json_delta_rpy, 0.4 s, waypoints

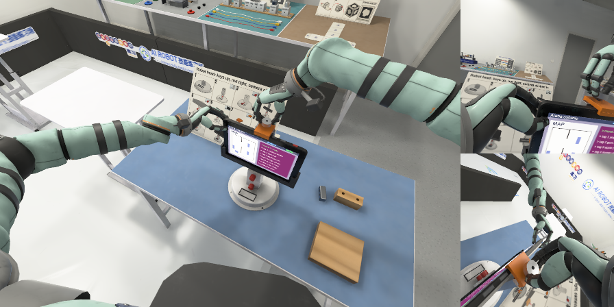R 516 -18 342, 0 -1 -100, 19 98 -1, 19, tips 11 23 104, 17 56 105, 4 54 104. L 539 100 286, 5 -87 -49, -98 4 -17, 10, tips 13 -27 104, 18 -51 105, 4 -48 105. Base. Camera 88 12 732, 61 10 -79, 16 -99 -1

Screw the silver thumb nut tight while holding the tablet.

{"right": {"position": {"x": -2.3, "y": 1.7, "z": 0.0}, "rotation": {"roll": 0.6, "pitch": 0.1, "yaw": -49.4}, "grip": 0.05, "thumb": {"thumb_x": 3.5, "thumb_y": 17.9, "thumb_z": -5.0}, "index": {"index_x": 0.1, "index_y": -13.0, "index_z": -4.0}, "middle": {"middle_x": 0.0, "middle_y": -4.4, "middle_z": -0.9}}, "left": {"position": {"x": 0.4, "y": -0.9, "z": -0.2}, "rotation": {"roll": -0.2, "pitch": 0.0, "yaw": -0.1}, "grip": 0.00, "thumb": {"thumb_x": -0.2, "thumb_y": -17.1, "thumb_z": -6.2}, "index": {"index_x": -0.5, "index_y": 13.3, "index_z": -5.3}, "middle": {"middle_x": -0.1, "middle_y": 2.7, "middle_z": -0.2}}, "base": {"forward": 0.0, "left": -0.1, "turn_left": 0.0}}
